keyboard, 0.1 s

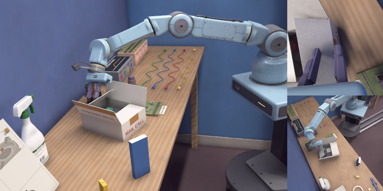R -251 532 1132, -27 76 -59, -82 14 55, 27. Base. Camera 642, -3 44 90, 100 8 0

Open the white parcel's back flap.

-
